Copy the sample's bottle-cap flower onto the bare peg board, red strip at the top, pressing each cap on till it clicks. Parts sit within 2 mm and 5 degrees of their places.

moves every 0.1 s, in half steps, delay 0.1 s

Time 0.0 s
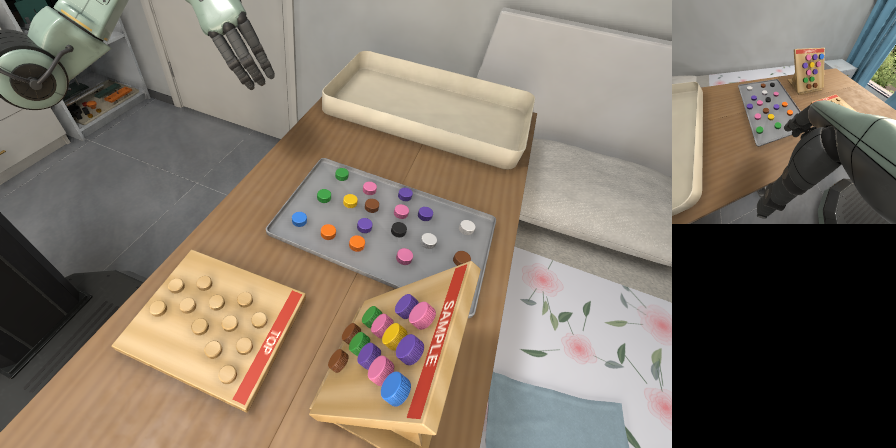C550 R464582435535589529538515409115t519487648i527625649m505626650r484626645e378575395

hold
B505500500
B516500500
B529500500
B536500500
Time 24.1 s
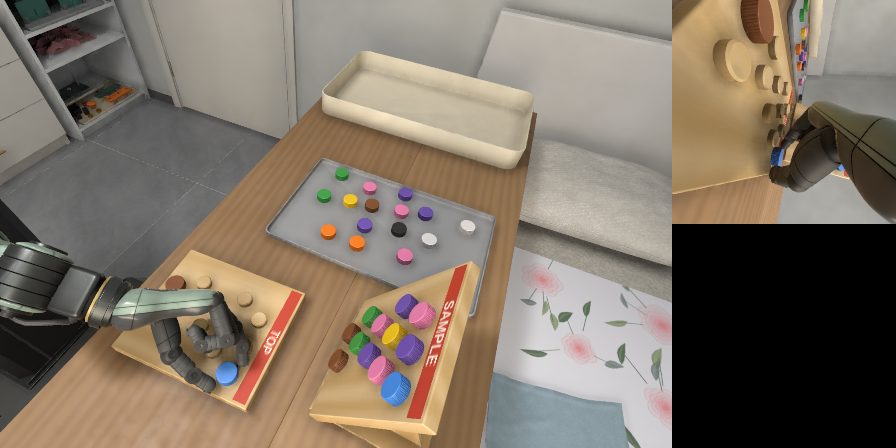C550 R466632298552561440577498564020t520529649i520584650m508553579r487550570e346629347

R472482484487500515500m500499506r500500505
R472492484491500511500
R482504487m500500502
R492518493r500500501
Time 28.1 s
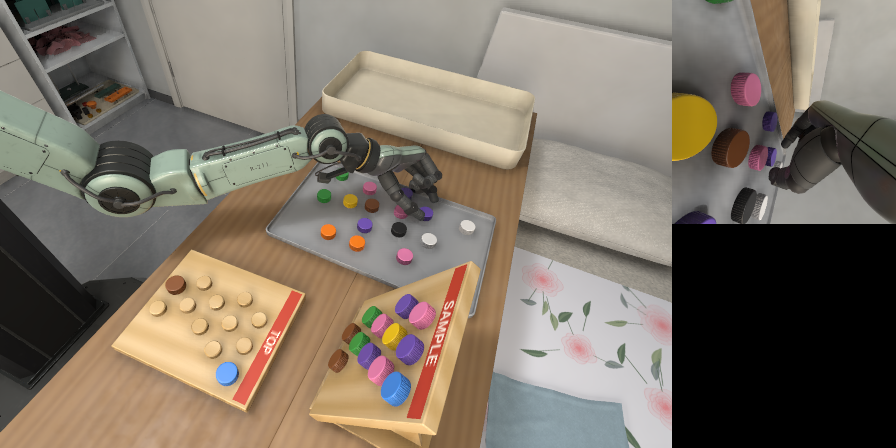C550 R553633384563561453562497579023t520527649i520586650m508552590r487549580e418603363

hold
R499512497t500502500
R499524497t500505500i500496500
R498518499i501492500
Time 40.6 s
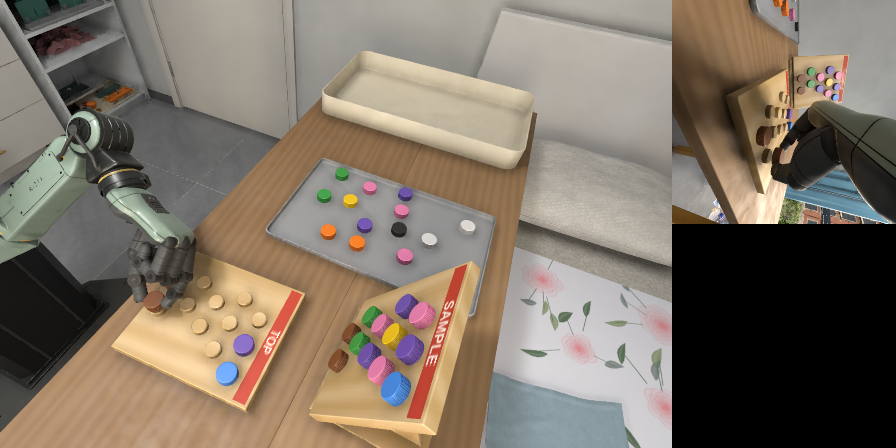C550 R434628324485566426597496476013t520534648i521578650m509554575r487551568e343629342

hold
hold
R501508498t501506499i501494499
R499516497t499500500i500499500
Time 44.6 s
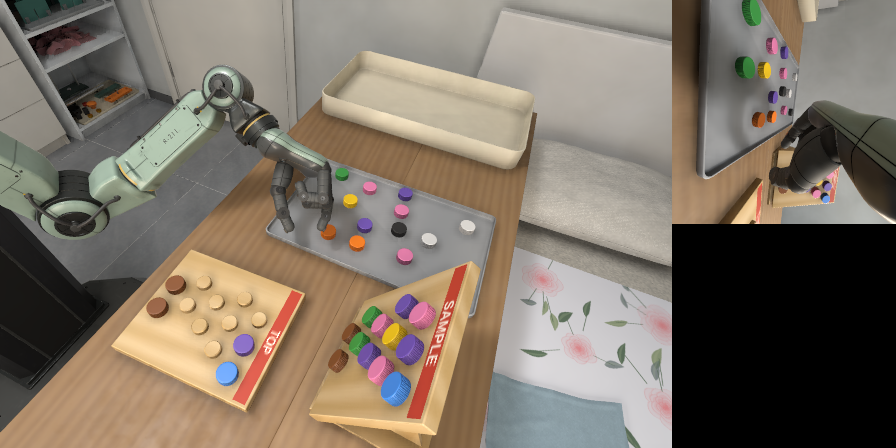C550 R494622361508563423599504513023t519527649i520586650m508552589r487549580e390620364

R591508547501482494500
R591510547501482494500
R590512548501482494500
R590516548501482494500
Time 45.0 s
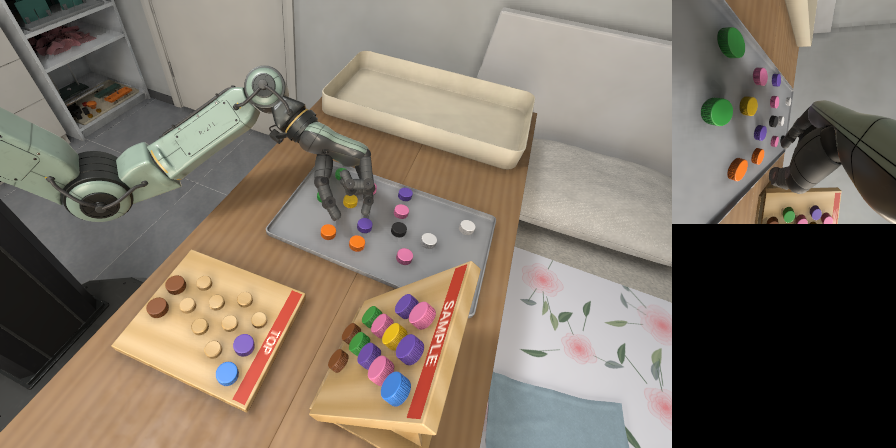C550 R515624371519562424597501525023t519527649i520586650m508552589r487549580e401613369

R588518547501482494500
R583522544500482496500
R576528540500484496500
R554528530500488496500
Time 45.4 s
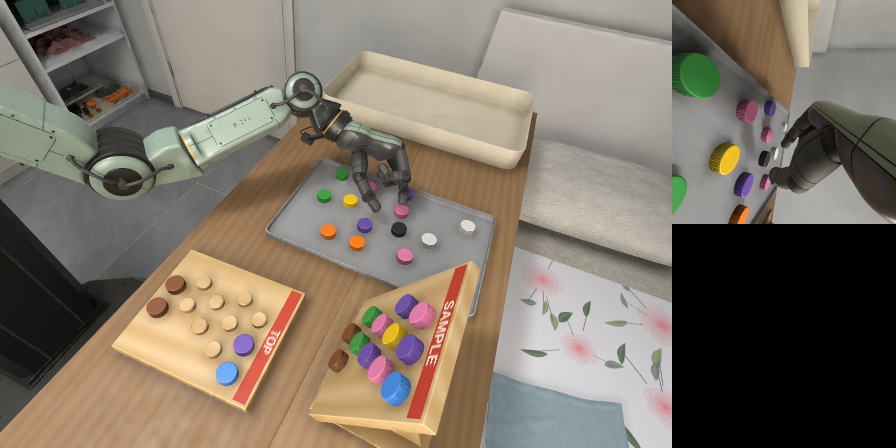C550 R535628381529561426593499536023t519527649i520586650m508552589r487549580e412604374

R530524517502492497500
R512518507
R503512502
R502506501
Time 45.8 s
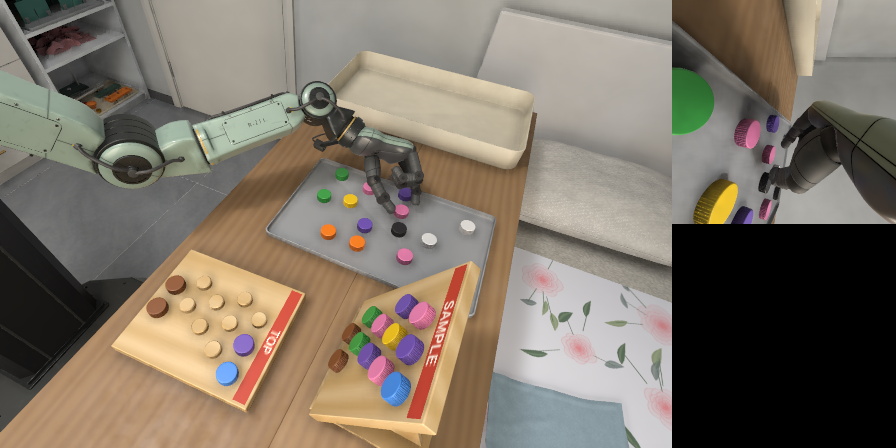C550 R541632385533560427592497540023t519527649i520586650m508552589r487549580e417599376

R500504500501498498500
hold
hold
R499514502t500501500i500497500
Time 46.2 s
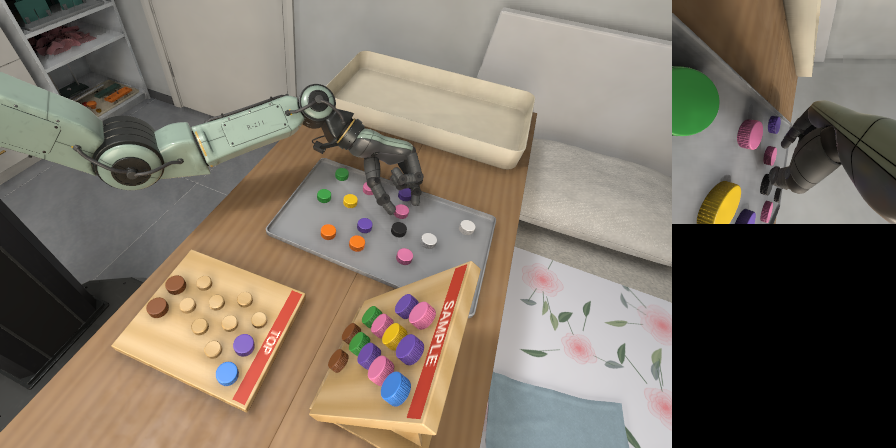C550 R541633385534560428591496540023t519527649i520586650m508552589r487549580e417599375

R499526502t500505500i500494500
R499520502i500494500
Rt500504500i501493500
Rt500504500
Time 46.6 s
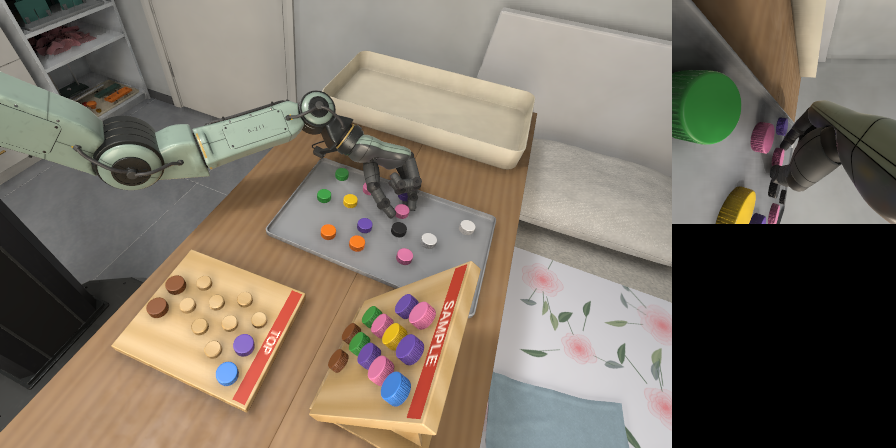C550 R541637385534560428591496540016t519531649i520580650m508552589r487549580e417599375

Rt500499500i500498499
Rt500505499i500494498m500500499r500500499
Rt501510497i501489497m500500496r500500496
R499498497t502515496i502486496
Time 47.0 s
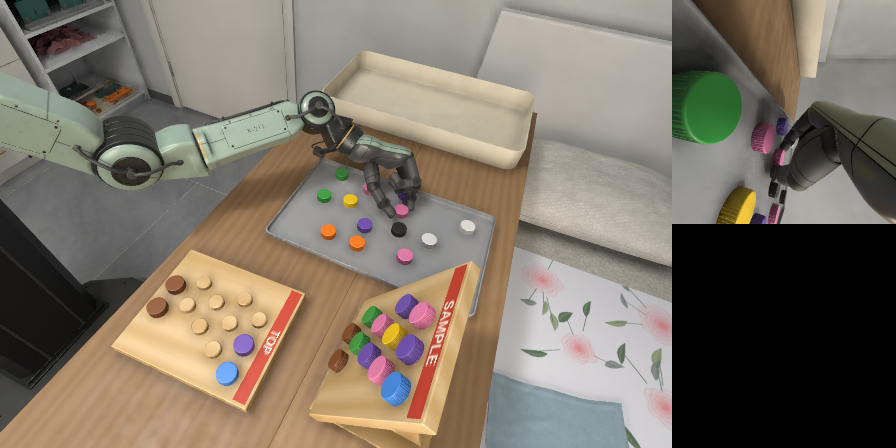C550 R541637385534560428591496540014t519532649i521577650m508552589r487549579e417599375

R496486495m500500496r500500496
R488472489500498500500m500500496r500500497
R475466475500496500500t501513497m500500496r500500497
R463466461500496500500m500500496r500501497
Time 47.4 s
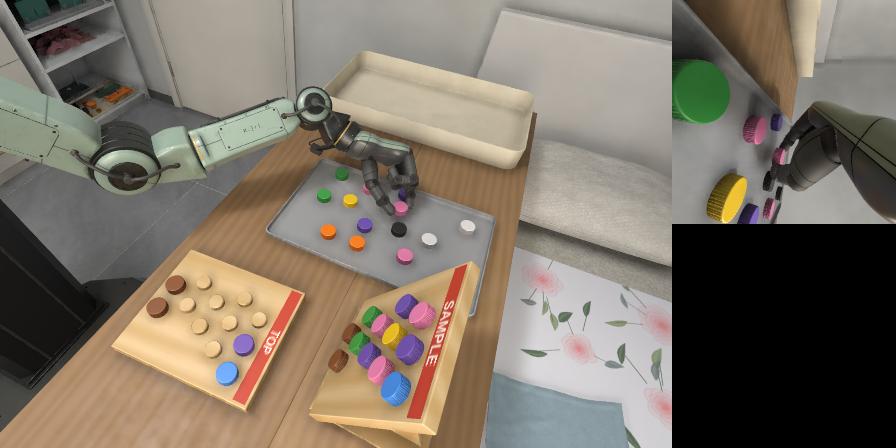C550 R540634384535560428591496541012t520533648i521577650m508553584r487549574e415601374

R451470452499494502500
R444474445499494502500m500500496r500501497
R439478438500494500500
R433482432500492500500m500501497r500501497
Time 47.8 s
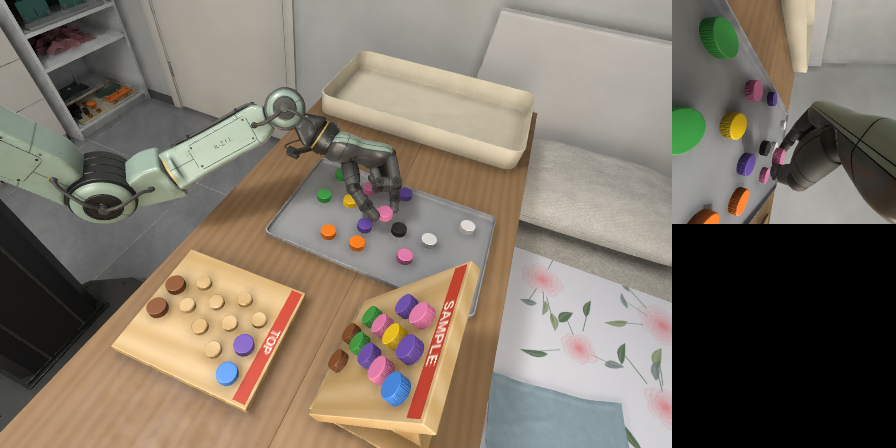C550 R528626372539561431589496546013t520533648i521577650m508553579r487550570e405611366

R427486427499492502500
R426490424499492502500
R426492424497492501500
R425496426497492501500
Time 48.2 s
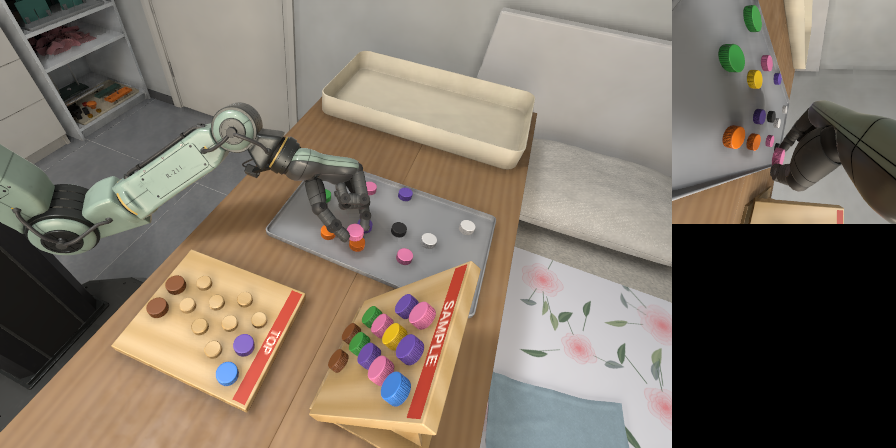C550 R512623357544561434585496553013t520533648i521577650m508554577r487551568e390621356

R423498425500492500500
R424500423500492500500
R424502423499492502500
R426506424499492502500
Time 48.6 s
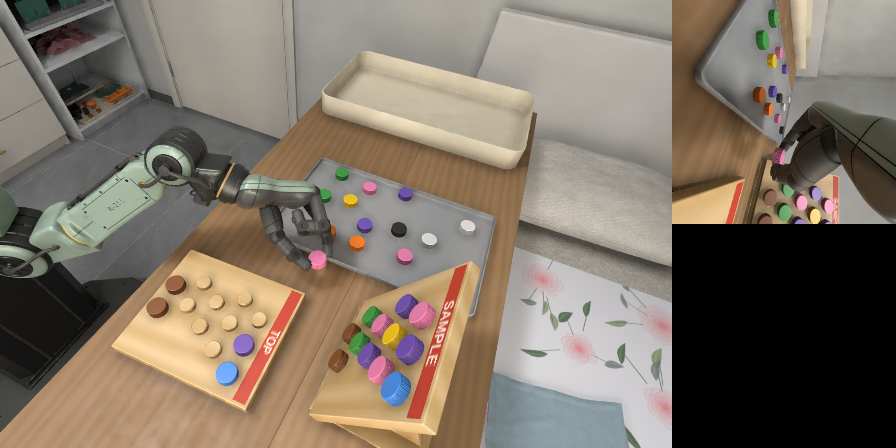C550 R497623342549561437581496559013t520533648i521577650m508554577r487551568e372627348

R428510425499492502500
R430516428499492502500
R437518437500492500500
R457518455
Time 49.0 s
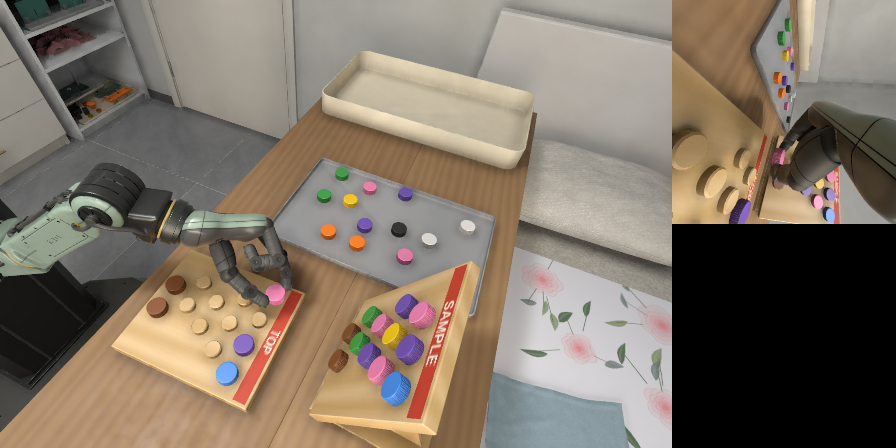C550 R479625325554561442575496566013t520533648i521577650m508554577r487551568e355629344

R475518475499500502500
R490516490499500502500
R496510495
R499504497
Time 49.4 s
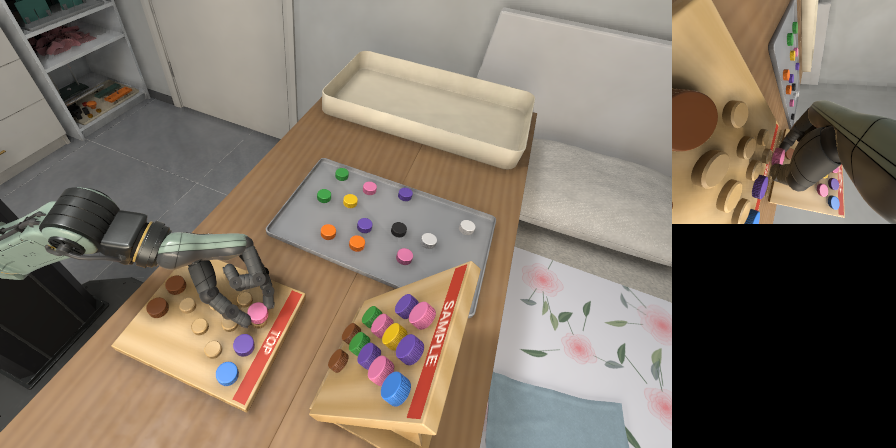C550 R474628320555561443574496567013t520533648i521577650m508554576r487551568e347629345

hold
hold
R500502500i502488497m500501499r500501499
R498510499t500506499i501494499m500500499
R498516499t500499500i499500500m500499500r500499500
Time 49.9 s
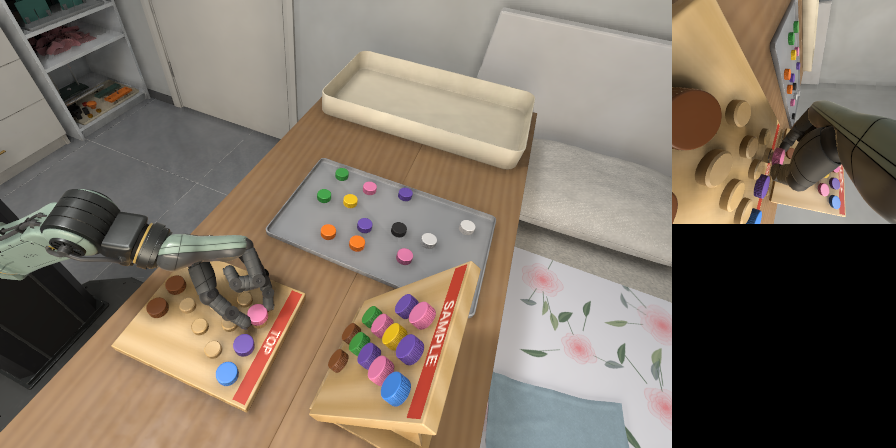C550 R474629320555561442574496567013t520533648i521577650m508554576r487552567e347629346

R500518500i500500499m500499501r500499501
R500516500t500499500i500501500
hold
R500504500t500499500i500501500
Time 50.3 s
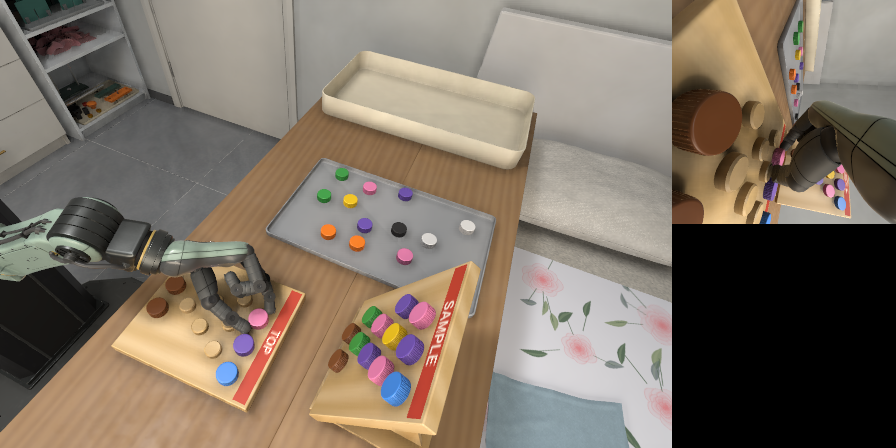C550 R474633320554561442574497567016t520531648i520579650m508553577r487551568e345629346

R500500500t500497500i500502500
R500496500499500502500
R502484501494500506500
R498474499490500510500t500498500
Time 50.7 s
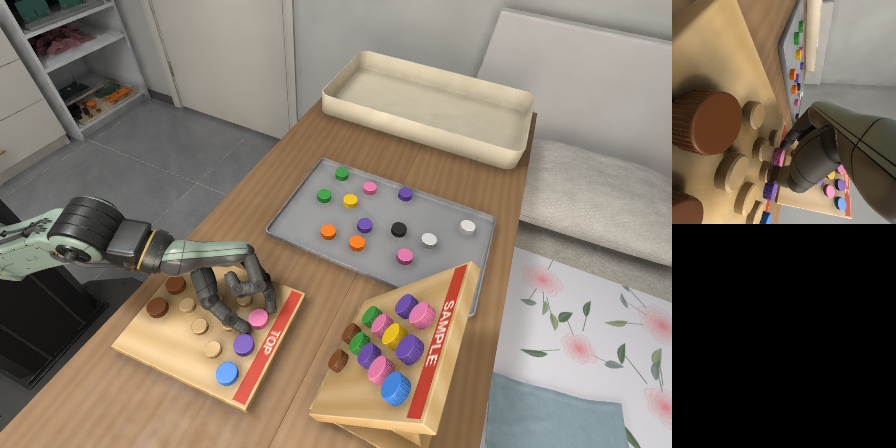C550 R474632320554561442574498567018t520530648i520581650m508553577r487551568e345629346

R485474489488500514500i500502500m500500502r500499502
R472482480487500515500t499500500m500499507r500498506
R474492481491500511500m500500507r500499506
R482504487m500500507r500499507
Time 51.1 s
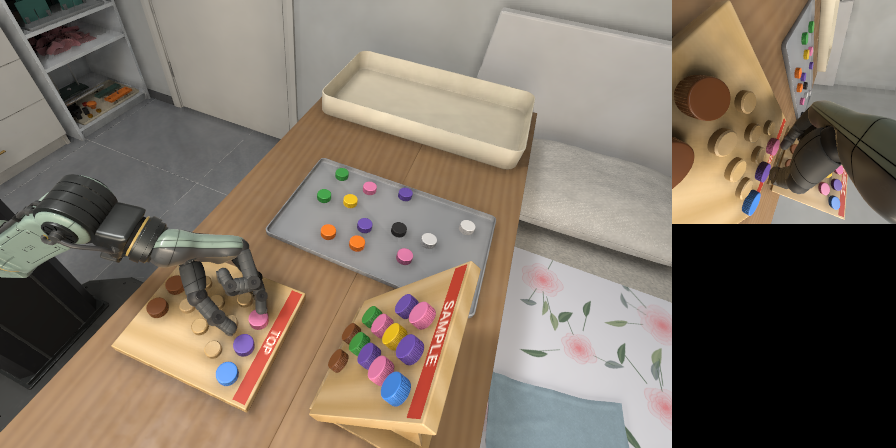C550 R470627317548560436574511567020t519528648i520583650m508552581r487549572e350629345

R491518495i499501500m500500503r500499506
R498526499m500500503
R500524500i500501500m499500503r500500502
hold
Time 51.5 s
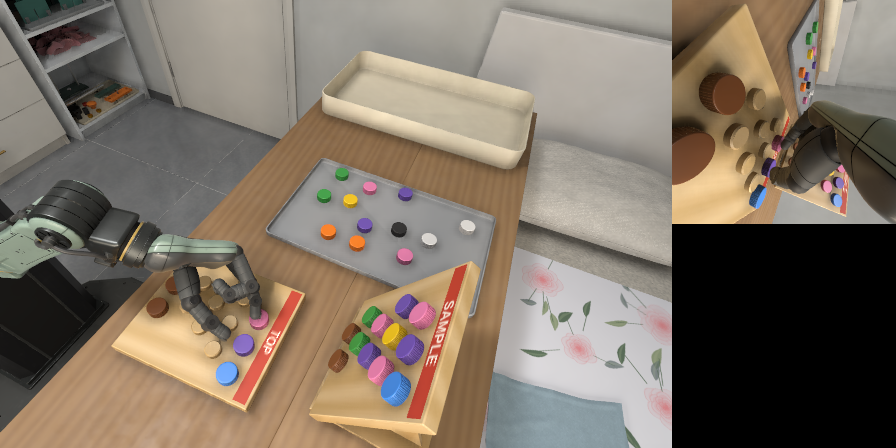C550 R468629316549559436574511566020t519528648i520583650m508552587r487548579e348629345

R500520500500500504500m500500502
hold
Ri500502501
hold
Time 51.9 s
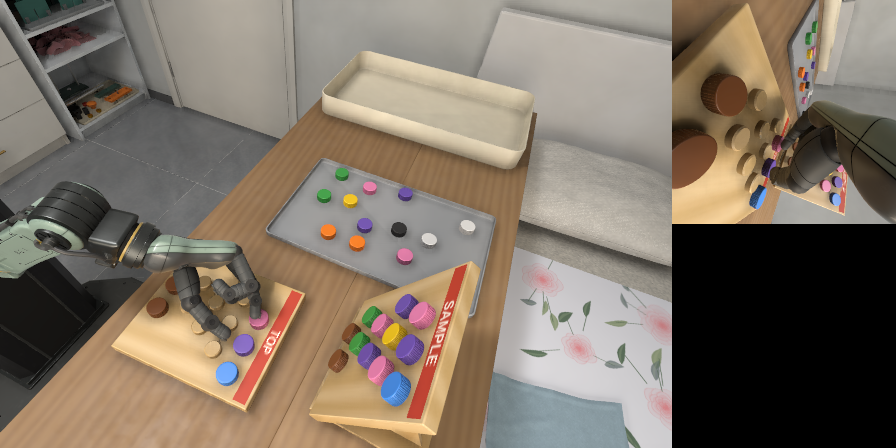C550 R468629316549559436574510566020t519528648i520582649m508552589r487548579e346629346

R501516498t500498501i499504501
R501502498t500498500i499505500
R506484501i499506500
R534470517501498503500
R561466534503498499500i500500501
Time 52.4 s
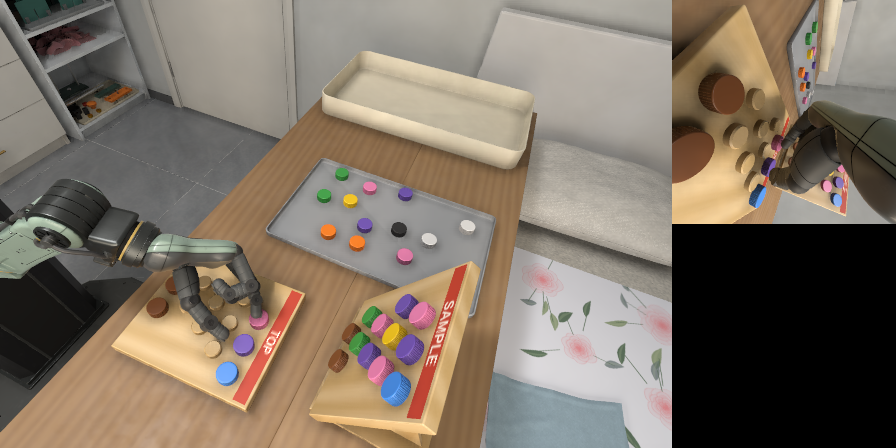C550 R469628316548560436574512566024t519527649i519587650m508552589r487548579e349630345

R579476547504498497500i500498500
R588486552505496498500
R591492551506494497500
R591496551506494494500i500499500
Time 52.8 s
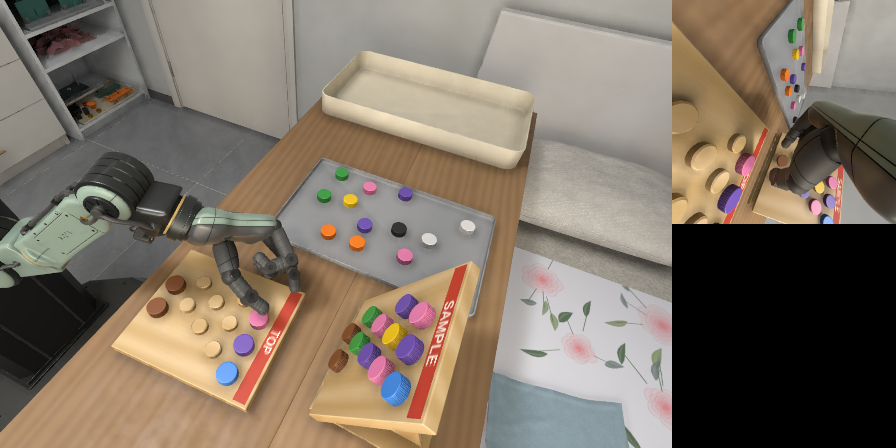C550 R483623324550561438573510568024t519527648i519587650m508552589r487548579e366628344

R590500553506496494500
R590502553505496496500
R591506551505494496500
R591510551507494495500
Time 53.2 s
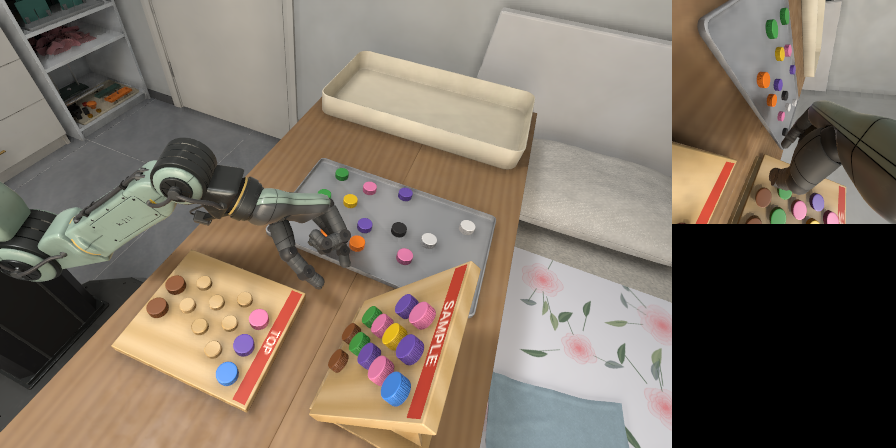C550 R506622337553562442571505570024t519526648i519586650m508552589r487548579e382625345

R591512551507494495500
R589516550506494494500
R584526547506494494500
R573532541
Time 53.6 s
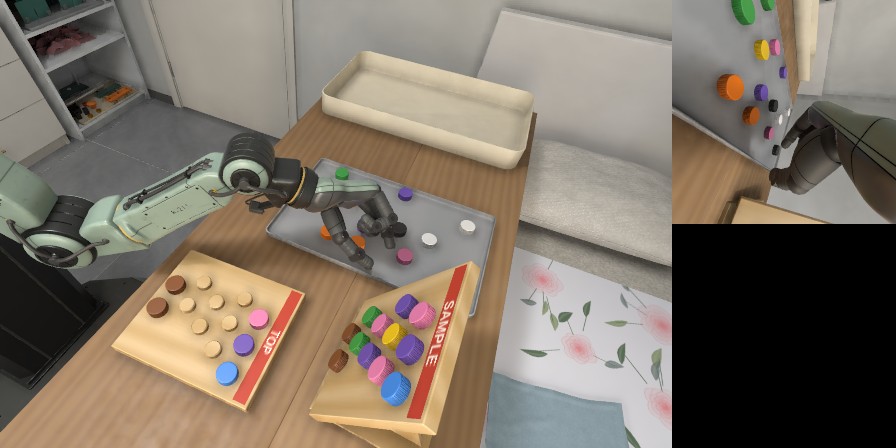C550 R526625348556563446569500572023t519526648i520586650m508552589r487548579e396619348

R549530527502496497500
R525526516502496497500
R510520506
R504512500
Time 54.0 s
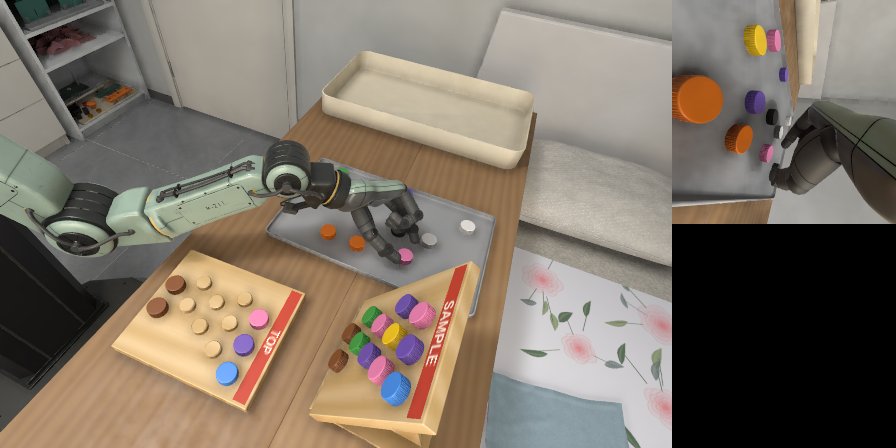C550 R538631355558562448567498574023t519526648i520586650m508552589r487548579e404615351

R501508498
hold
hold
hold
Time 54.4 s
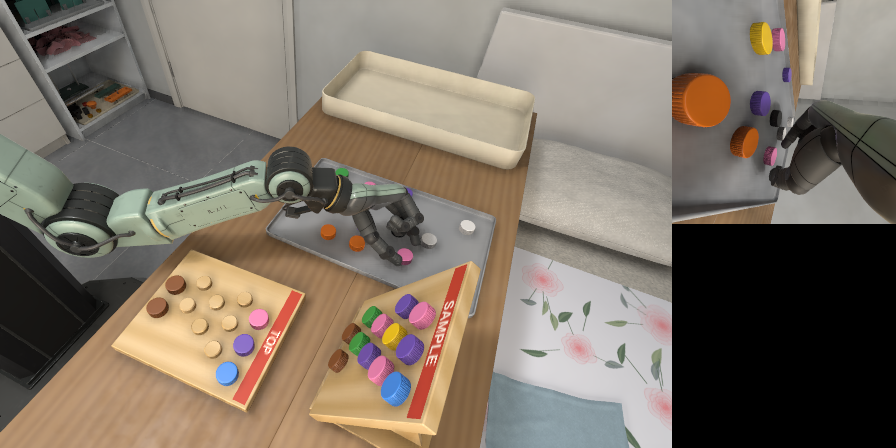C550 R539633355559562449567497574023t519526648i520586650m508552589r487548579e404615351

R500514500t500503500i500496500
R500524500t501506500i501494500
R498520499t501509500i501494500
Rt500503500i501494500
